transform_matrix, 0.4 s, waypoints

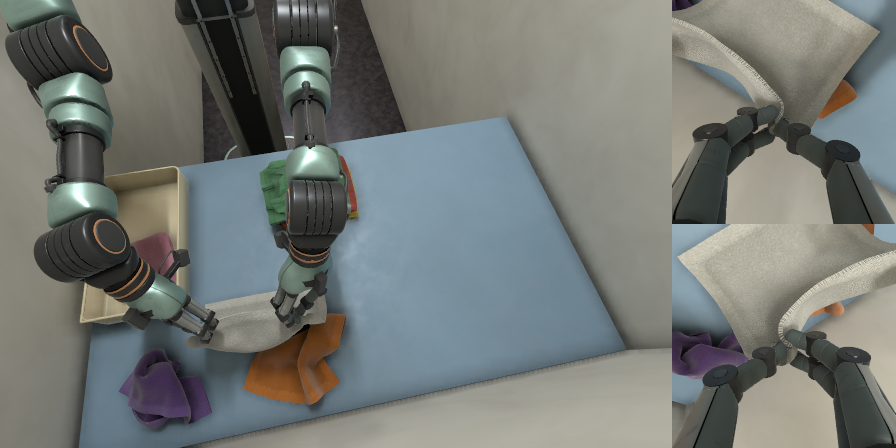R 742 -71 184, 39 24 -89, 33 87 38, 0, tips 0 -4 144, 12 9 146, -12 11 146. L 742 105 184, 38 -23 -90, -34 87 -36, 0, tips 0 -1 143, 12 -13 147, -12 -16 144. Base. Camera 838 150 760, -39 8 -92, 20 98 0
right matrix: -0.860 0.328 0.390 0.742 0.439 0.866 0.240 -0.071 -0.259 0.378 -0.889 0.184; gripper: 0.000; thumb: 0.000 -0.004 0.144; index: 0.012 0.009 0.146; middle: -0.012 0.011 0.146
left matrix: -0.863 -0.338 0.376 0.742 -0.440 0.868 -0.231 0.105 -0.248 -0.364 -0.897 0.184; gripper: 0.000; thumb: 0.000 -0.001 0.143; index: 0.012 -0.013 0.147; middle: -0.012 -0.016 0.144
base: 0.000 0.000 0.000

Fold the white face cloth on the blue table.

right matrix: -0.818 0.297 0.493 0.757 0.456 0.858 0.239 -0.071 -0.352 0.420 -0.837 0.149; thumb: 0.000 0.023 0.127; index: 0.012 -0.012 0.135; middle: -0.012 -0.010 0.136
left matrix: -0.833 -0.307 0.461 0.757 -0.443 0.868 -0.222 0.105 -0.332 -0.389 -0.859 0.149; gripper: 0.001; thumb: 0.000 -0.023 0.127; index: 0.012 0.012 0.135; middle: -0.012 -0.001 0.138
